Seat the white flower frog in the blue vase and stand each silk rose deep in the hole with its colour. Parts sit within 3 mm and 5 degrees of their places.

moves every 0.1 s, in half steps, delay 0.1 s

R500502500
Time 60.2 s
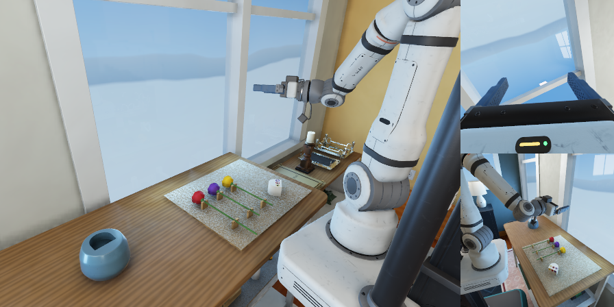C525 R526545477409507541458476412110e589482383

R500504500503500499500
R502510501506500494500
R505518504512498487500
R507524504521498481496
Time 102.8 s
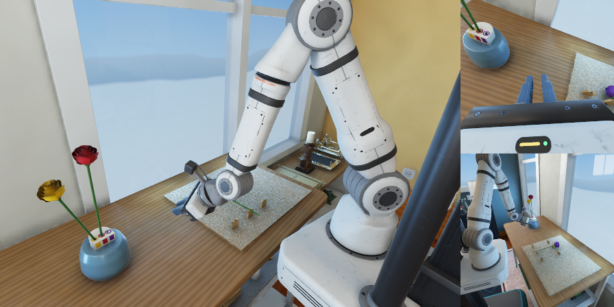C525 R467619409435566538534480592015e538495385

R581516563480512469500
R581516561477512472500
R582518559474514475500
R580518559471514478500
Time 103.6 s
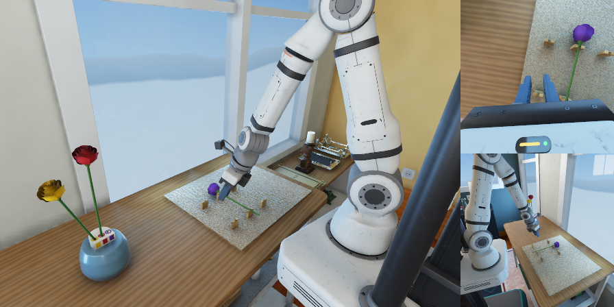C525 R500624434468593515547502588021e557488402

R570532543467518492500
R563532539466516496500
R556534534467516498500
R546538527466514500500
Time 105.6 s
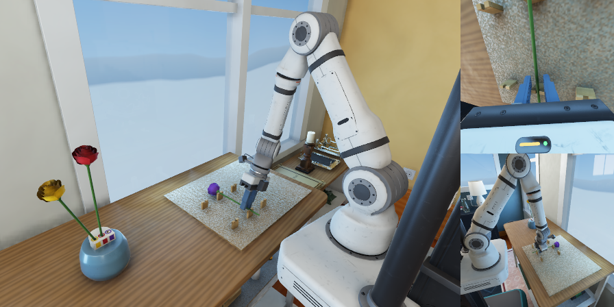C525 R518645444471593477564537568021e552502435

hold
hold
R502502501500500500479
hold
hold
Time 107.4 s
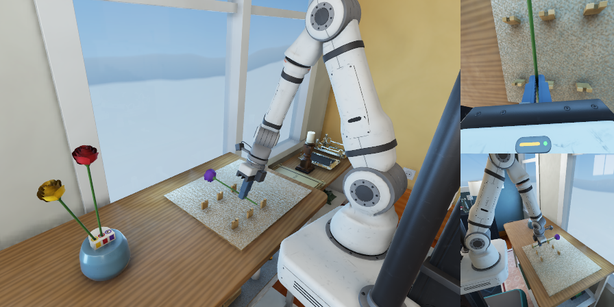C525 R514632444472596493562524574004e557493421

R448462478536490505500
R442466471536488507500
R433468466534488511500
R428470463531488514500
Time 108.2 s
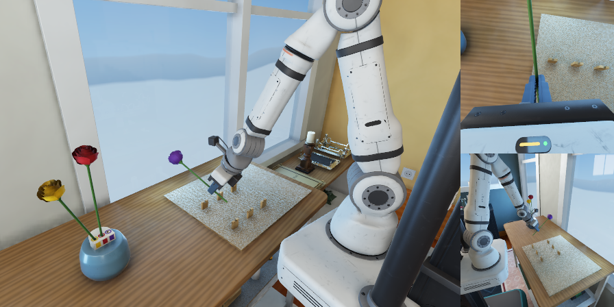C525 R487617430456583533550492586004e557488397

R418480447523492528500
R419482445522492530500
R421484446517492533500
R422486446515492534500
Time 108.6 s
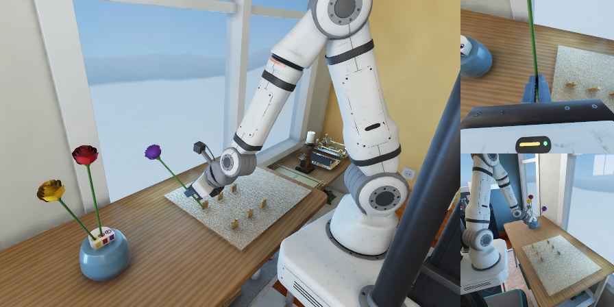C525 R469612418438566543547487587004e548490390

R426486448512492535500
R428488448510494537500
R432490449505494537500
R435492452503492537500
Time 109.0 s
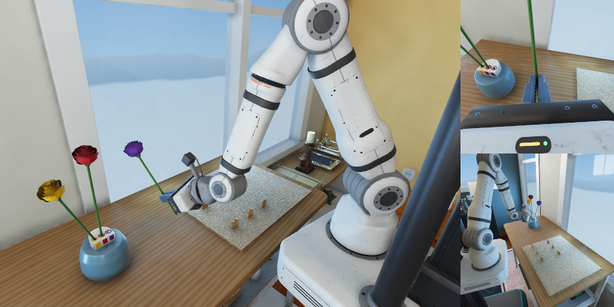C525 R454609407422545544546493589004e536497384

R438492458501492538500
R439494462499494537500
R440496464497494537500
R444500470497494537500
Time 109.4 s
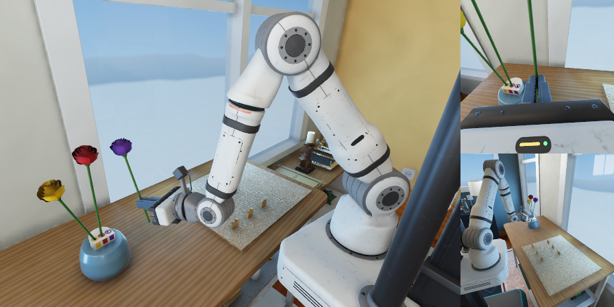C525 R441607398411522540542505591004e524506378

R446502477495494536500
R446504485495494536500
R451506495493494536500
R457508503494496534500
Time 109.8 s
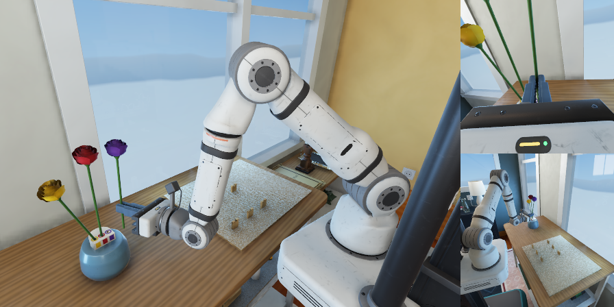C525 R429608394407499536535518592004e512518376

R470508508496498526500
R483508507497498516500
R494504505
R497502501499500502500
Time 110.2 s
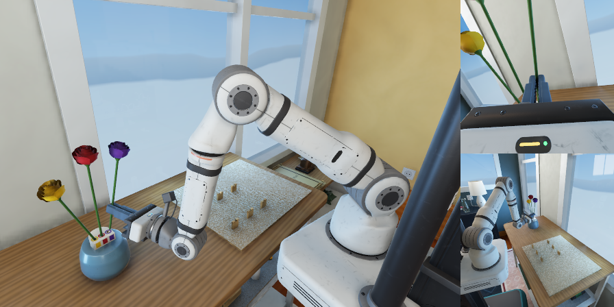C525 R424609395407485534530527592004e504529377

R500502500
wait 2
R500502500
R498504499
R497510497
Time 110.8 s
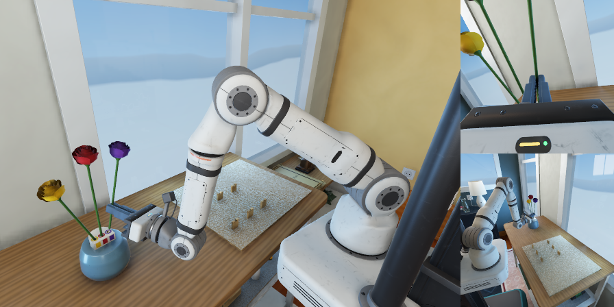C525 R424609395407485534530527592004e504529377

R495516496
R495522494
R495526494499500502500
R495528494
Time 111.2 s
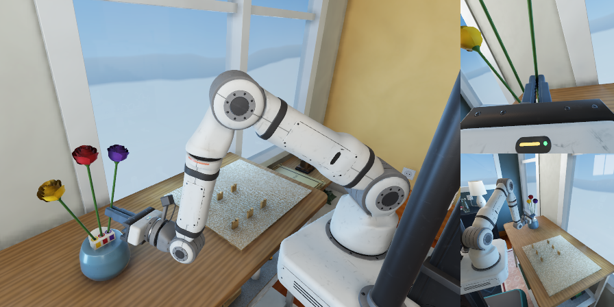C525 R423612394407485534530527592004e503532376

R495530496497500501500
R495526496
R497526495
R497520495
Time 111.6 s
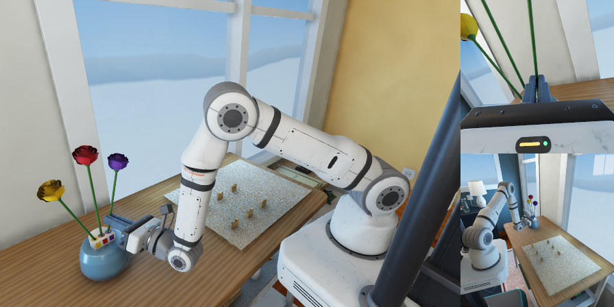C525 R422617393407484535529528591004e500537375

R499514497499500502500
hold
hold
R498506499
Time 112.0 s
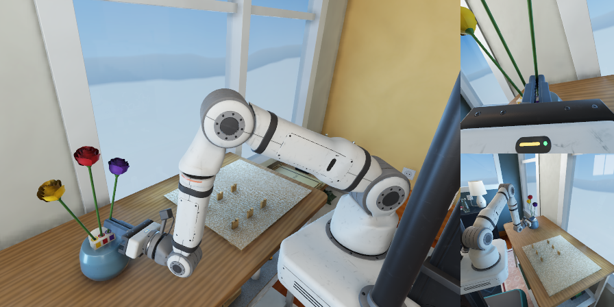C525 R421619393408483535529529591004e499540375

hold
R498506499499500497510
R498506499499500497508
hold
hold
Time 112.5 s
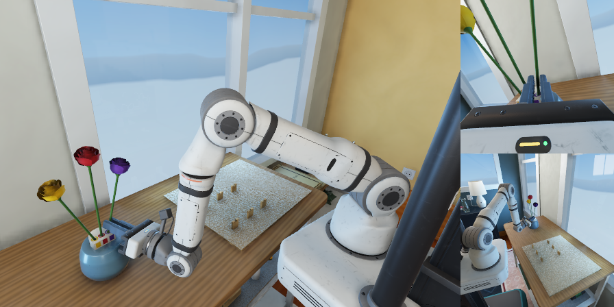C525 R421620393408484535530529591013e499540375

R503500499
R509500497
R518500495
R535496490
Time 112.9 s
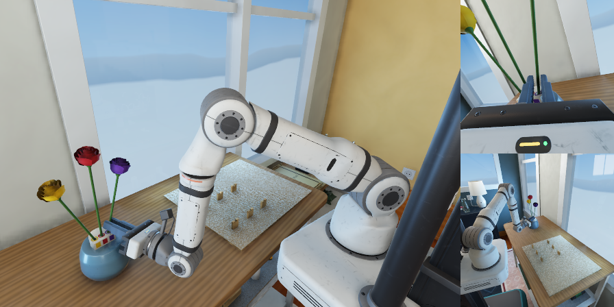C525 R422620392408485535530529591012e499539374

R548494486501500498500
R556490482498500493500
R558488482494500486540
R559482479490500478540
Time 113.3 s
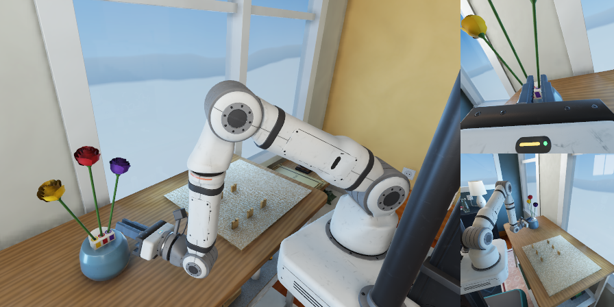C525 R432618389407488535530529591012e501535371

R559480479490502472540
R557480478489500469540
R553484479490500472540
R541488483492500479540
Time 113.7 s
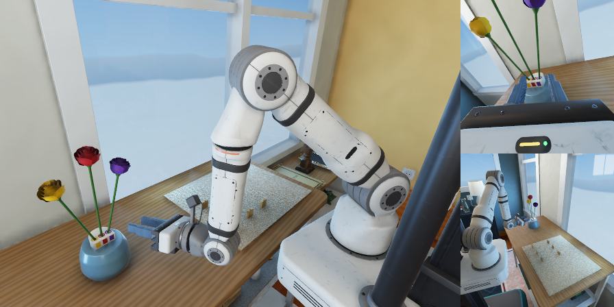C525 R445613385407510535536529589043e513519368

R526494489494500486540
R512498495498500493540
R503500499499500497540
R498502499500500500535
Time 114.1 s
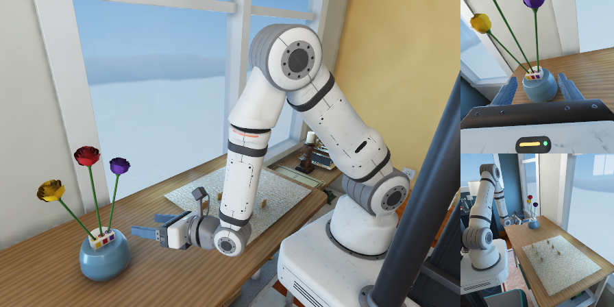C525 R450612383408519534539528588079e521510367

hold
hold
hold
hold
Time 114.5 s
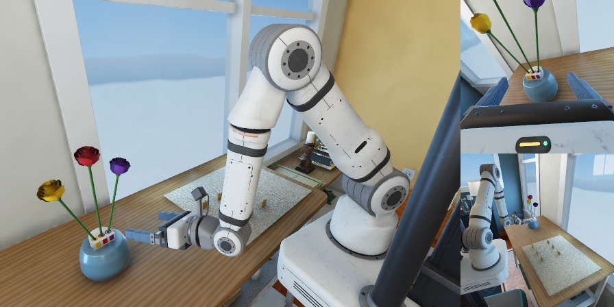C525 R449612383408519534539528588110e521510367

hold
hold
hold
hold
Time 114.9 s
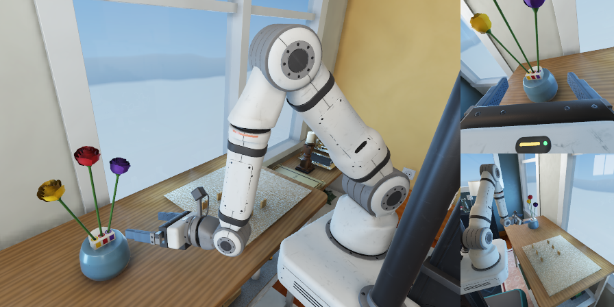C525 R449612383408519534539528588110e521510367

hold
hold
hold
hold
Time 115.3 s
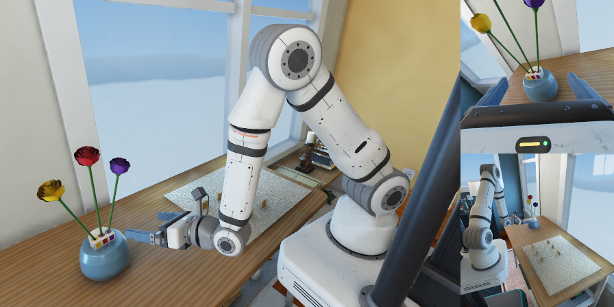C525 R449612383408519534539528588110e521510367

done
